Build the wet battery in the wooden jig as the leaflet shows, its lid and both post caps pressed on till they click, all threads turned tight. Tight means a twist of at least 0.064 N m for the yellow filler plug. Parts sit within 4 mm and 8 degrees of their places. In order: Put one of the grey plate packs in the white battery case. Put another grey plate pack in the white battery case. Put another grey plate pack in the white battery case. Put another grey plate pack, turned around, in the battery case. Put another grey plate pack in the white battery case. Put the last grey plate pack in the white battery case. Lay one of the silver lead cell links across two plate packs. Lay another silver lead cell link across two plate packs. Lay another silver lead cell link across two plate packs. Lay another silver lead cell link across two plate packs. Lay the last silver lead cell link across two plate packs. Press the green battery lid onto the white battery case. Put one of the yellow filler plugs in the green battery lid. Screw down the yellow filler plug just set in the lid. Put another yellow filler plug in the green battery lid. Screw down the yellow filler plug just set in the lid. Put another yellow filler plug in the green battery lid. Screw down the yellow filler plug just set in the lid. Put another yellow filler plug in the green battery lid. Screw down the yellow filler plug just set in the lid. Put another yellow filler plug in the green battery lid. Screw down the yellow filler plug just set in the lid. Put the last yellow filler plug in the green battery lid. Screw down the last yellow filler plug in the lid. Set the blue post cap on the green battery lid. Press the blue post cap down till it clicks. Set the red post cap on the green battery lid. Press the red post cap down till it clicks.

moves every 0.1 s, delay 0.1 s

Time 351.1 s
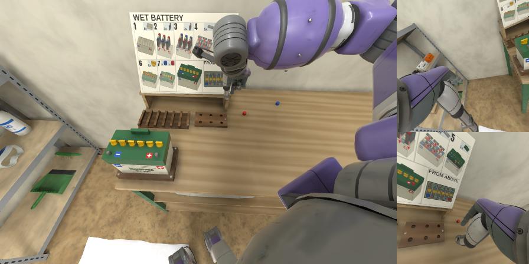C553 R532578352500600500559500581015t515526624i515567626m506544574r490540566e590520315 L381569248500600500546500411096t515512623i521394624m504394625r487393622e403570171 E473553

R545521524501499500500e527510477
R545520524
R545520524
R545521525500499500500
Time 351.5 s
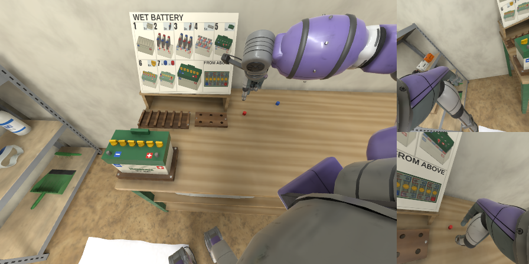C553 R551587362500600500558500582015t515526624i515567626m506544574r490540566e602525305 L381569248500600500546500411096t515512623i521394624m504394625r487393622e403570171 E473553

R545521525
R545521524
R544521524
R544520525501499500500
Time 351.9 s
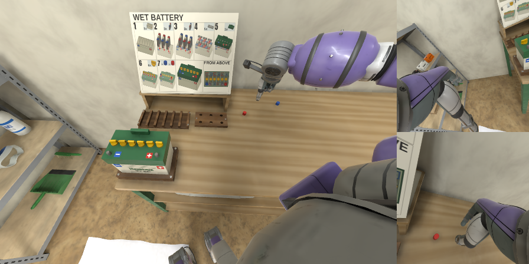C553 R571596372500600499557500582015t515526624i515567626m506544574r490540566e607529298 L381569248500600500546500411096t515512623i521394624m504394625r487393622e403570171 E473553

R545521525
R544521524
R544521525500499500500
R543521524
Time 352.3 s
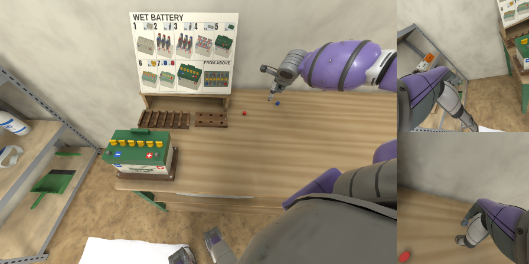C553 R591605383500600500556500583015t515526624i515567626m506544574r490540566e608530298 L381569248500600500546500411096t515512623i521394624m504394625r487393622e403570171 E473553

R540522523
R532522519
R524522515501500500500
R512517509
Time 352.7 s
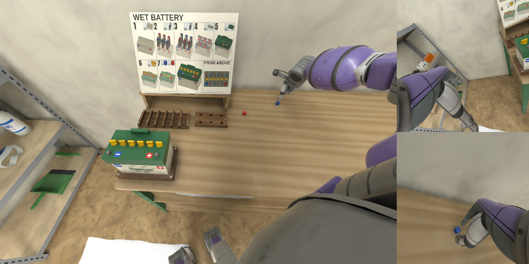C553 R608615392500600499555501583015t515526624i515567626m506544574r490540566e602533304 L381569248500600500546500411096t515512623i521394624m504394625r487393622e403570171 E473553

R505511504
R500505502
hold
hold
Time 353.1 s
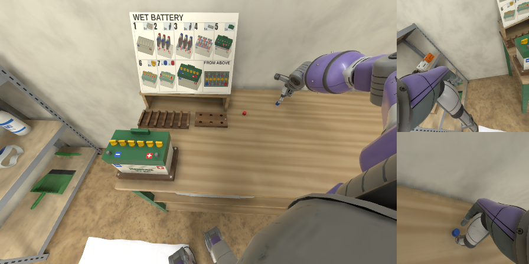C553 R612620394500600500555500583015t515526624i515567626m506544574r490540566e599535307 L381569248500600500546500411096t515512623i521394624m504394625r487393622e403570171 E473553

hold
hold
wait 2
R500505501
R500511502500499500500
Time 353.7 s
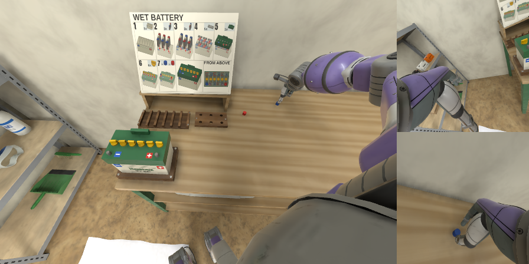C553 R612620394500600500555500583015t515526624i515567626m506544574r490540566e599535308 L381569248500600500546500411096t515512623i521394624m504394625r487393622e403570171 E473553

R500514502e491504507
R500512501
R501506500
R500503499
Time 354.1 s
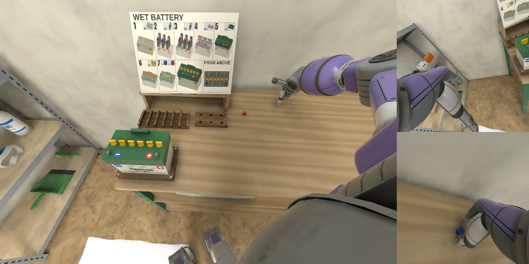C553 R612625395500600500554500584015t515526624i515567626m506544574r490540566e596537310 L381569248500600500546500411096t515512623i521394624m504394625r487393622e403570171 E473553

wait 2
Rt500503500i500497500
Rt500505500i500495500
Ri500494500
Rt500504500i500494500
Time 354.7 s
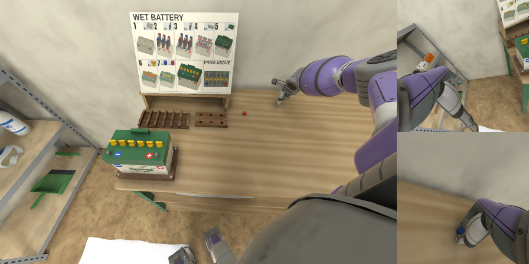C553 R612626395500600500555500584011t515528624i515565626m506544574r490540566e596538310 L381569248500600500546500411096t515512623i521394624m504394625r487393622e403570171 E473553

Rt500503500i500494500
Rt500499500i500497500
Rt501504499i501494498
Rt501510497i502491496m500500497r500500497
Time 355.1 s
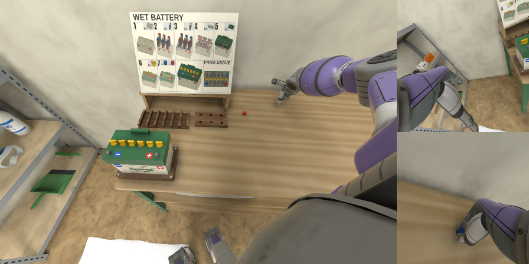C553 R612626395500600500555500584007t515530625i515560626m506544574r490540566e596538310 L381569248500600500546500411096t515512623i521394624m504394625r487393622e403570171 E473553

Rt501514496i502489496
Rm500500497
Rt501513496i501489496m500500497r500500497
Rm500500497
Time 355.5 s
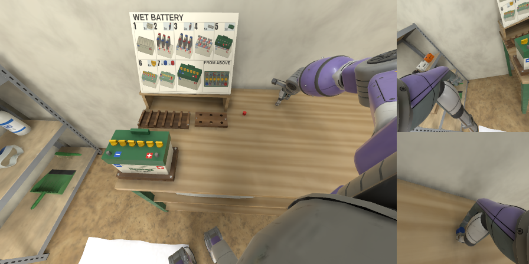C553 R612626395500600500555500584005t515532624i516559625m506544571r490540563e596538310 L381569248500600500546500411096t515512623i521394624m504394625r487393622e403570171 E473553

R500499500i502488496m500500497r500500497
R500496500
R498491499m500500497r500501497
R491484495
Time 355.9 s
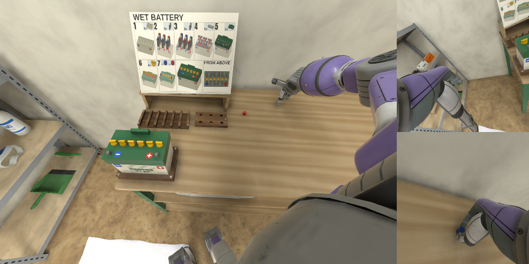C553 R612625395500600500555500584005t515532624i516559625m506544568r490540560e596537310 L381569248500600500546500411096t515512623i521394624m504394625r487393622e403570171 E473553

R482478491500499500500
R471477484500497500500m500500497r500501498
R461479478500496500500
R455482475500496501500
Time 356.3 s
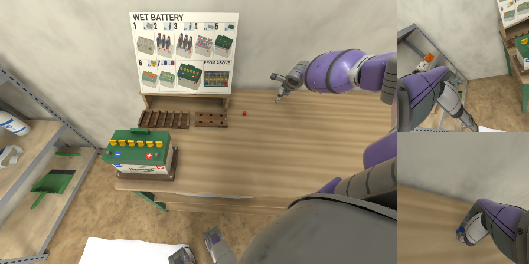C553 R604617391500600500553500585005t515532624i516559625m507545565r490541557e603532304 L381569248500600500546500411096t515512623i521394624m504394625r487393622e403570171 E473553

R453486474500496501500
R451488474499496500500
R450488473499496500500
R451488473499496501500
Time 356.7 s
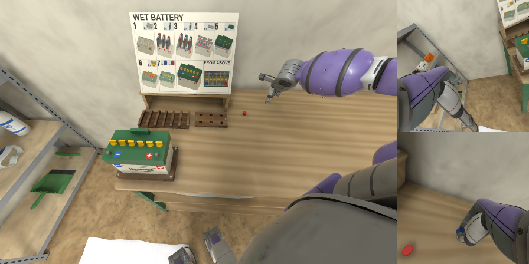C553 R584610380500600501548499588005t515532624i516559625m507545563r490542556e608531298 L381569248500600500546500411096t515512623i521394624m504394625r487393622e403570171 E473553

R451488473499495501500
R451488473499495500500e494494509
R451489473499496500500e491493512
R450487474500496500500
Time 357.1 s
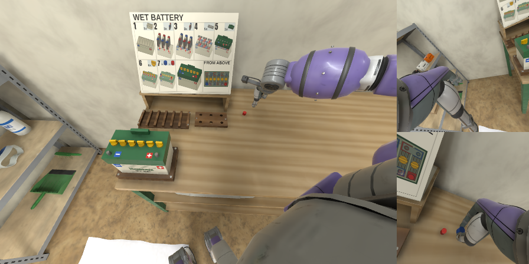C553 R564604369500600501542500591005t515532624i516559625m507545563r490542556e607530299 L381569248500600500546500411096t515512623i521394624m504394625r487393622e403570171 E473553

R452489473499496500500
R452488474499496500500
R451488474499496500500
R451487474499496500500
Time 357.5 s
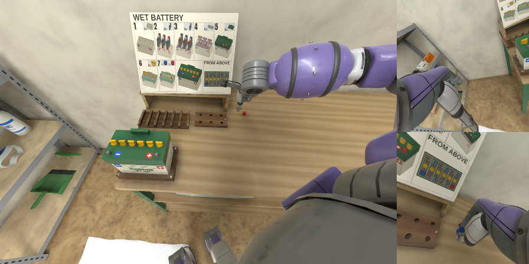C553 R542599357500600501537499593005t515532624i516559625m507545563r490542556e600528306 L381569248500600500546500411096t515512623i521394624m504394625r487393622e403570171 E473553

R452487474499496500500e468493525
R452488474500495500500e461490526
R451488474500495500500e458490525
R451488473499496500500e453492523
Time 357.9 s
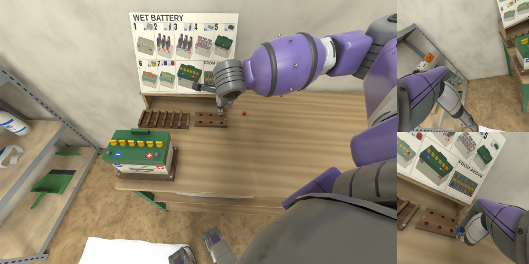C553 R521593346500600501531499595005t515532624i516559625m507545563r490542556e586525318 L381569248500600500546500411096t515512623i521394624m504394625r487393622e403570171 E473553

R452487473499496500500e451492520
R451488473499496500500e448493517
R452487474500496501500e446494512
R451486474500496501500e445493508
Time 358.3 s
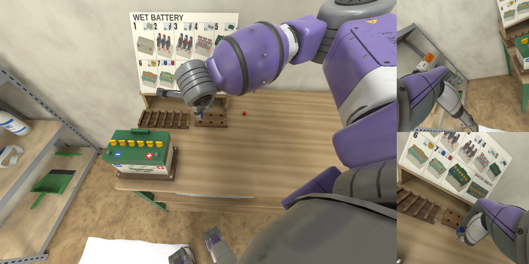C553 R500588335500600500525500597005t515532624i516559625m507545563r490542556e565522327 L381570248500600500546500411096t515512623i521394624m504394625r487393622e403570171 E473553

R452489474499496500500e444488504
R451488474500495500500e443479498
R451489473500495500500e441474491
R452490474500496500500t503512497r500501499e446480488
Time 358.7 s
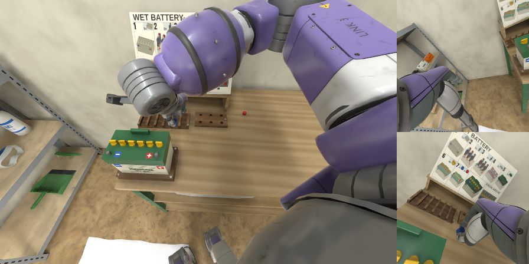C553 R479583323500600500519500598005t515532624i516559625m507545563r490542556e540516328 L381569248500600500546500411096t515512623i521394624m504394625r487393622e403570171 E473553

R452492473500496500500e450492487
R450493473500496501500e451499484
R450496473499496501500e453501481
R451500473499495500500t500512496
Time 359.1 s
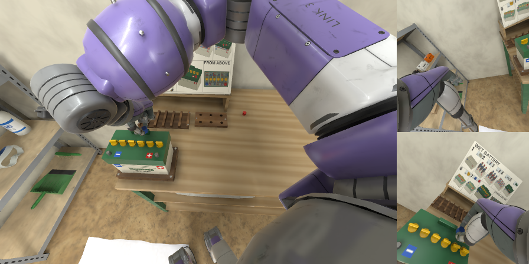C553 R458579312500600501513499599005t517532624i516559625m507545563r490543555e517511322 L381569248500600500546500411096t515512623i521394624m504394625r487393622e403570171 E473553

R454502475500495500500e459513479
R463506480e468524484
R472510485500498501500e477530489
R484512491500498501500e487523494
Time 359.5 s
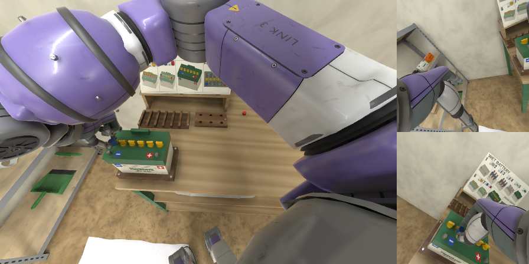C553 R439580302501600500507500600005t516532624i516559625m507545563r490543555e500517314 L381570248500600500546500411096t515512623i521394624m504394625r487393622e404570172 E473553

R493509497
R498505499
R500502500
hold
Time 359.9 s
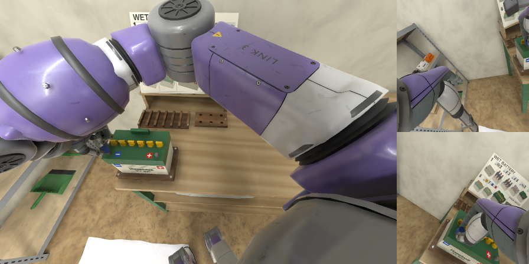C553 R434583299500600500506500600005t516532624i516559625m507545563r490543555e496523312 L381569248500600500546500411096t515512623i521394624m504394625r487393622e403570171 E473553

hold
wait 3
R500501500
R500503500
R501506500e501508501
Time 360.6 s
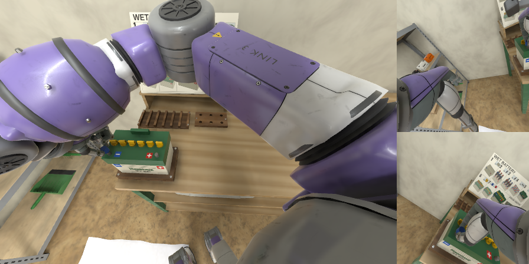C553 R434584299500600500506500600005t516532624i516559625m507545563r490543555e496523312 L381569248500600500546500411096t515512623i521394624m504394625r487393622e403570171 E473553

R501506500e501511501
R500506500e501510501
R500506500e500508500
R500506500e500508500
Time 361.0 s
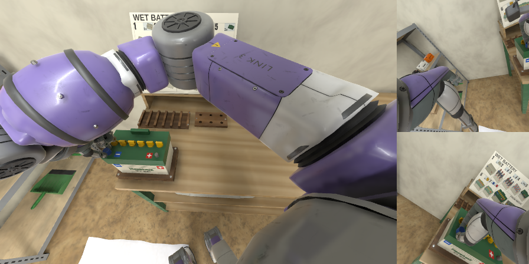C553 R434587299500600500506500600005t516532624i516559625m507545563r490543555e496527312 L381569248500600500546500411096t515512623i521394624m504394625r487393622e403570171 E473553

hold
hold
R500500500
hold
Rt500510497i502490496
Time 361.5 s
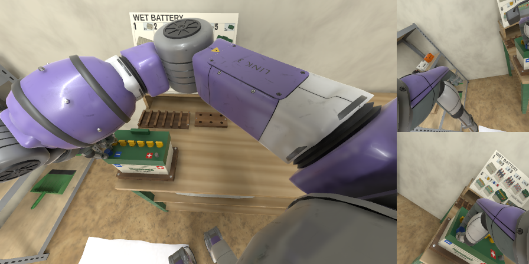C553 R434588299500600500506500600005t516532624i516559625m507545563r490543555e496529313 L381570248500600500546500411096t515512623i521394624m504394625r487393622e403570171 E473553

Rt500504499i501496499
Rt500499500i500501500
hold
Rt500498500i499501500
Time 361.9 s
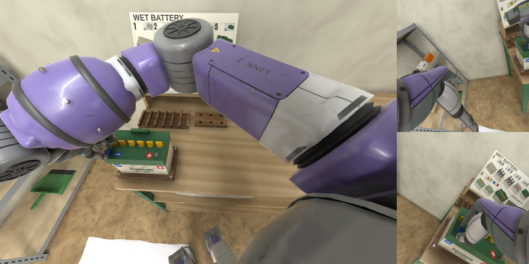C553 R434588299500600500506500600007t516531624i516561626m507545563r490543555e496529313 L381569248500600500546500411096t515512623i521394624m504394625r487393622e403570171 E473553

Rt500498500i499502500
Rt500496500i499505500m500500501r500500501
Rt500495500i500506500m500499505r500498505
Rt500497500i500505500m500499504r500497506
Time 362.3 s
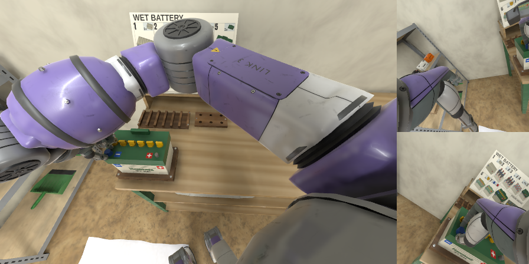C553 R434588299500600500506500600011t515528624i515564626m507544564r490543556e496529313 L381569248500600500546500411096t515512623i521394624m504394625r487393622e403570171 E473553

Rm500499507r500497507
Rm500500505r500499506
R500495500m500500505
R500489500
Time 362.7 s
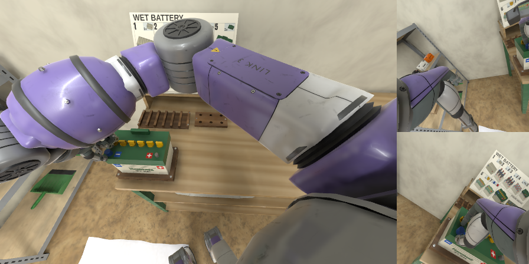C553 R434588299500600500506500600015t515526624i515568626m507543571r490540564e496529313 L381569248500600500546500411096t515512623i521394624m504394625r487393622e403570171 E473553

R500488494m500500502
R501491487r500500501
R501496485m500500501
R501501489
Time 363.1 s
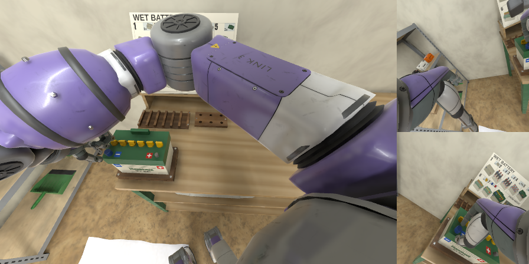C553 R435583296500600500506500600015t515526624i515568626m507543573r490540566e496527312 L381569248500600500546500411096t515512623i521394624m504394625r487393622e403570171 E473553

R500504494
R500502498
hold
hold
hold
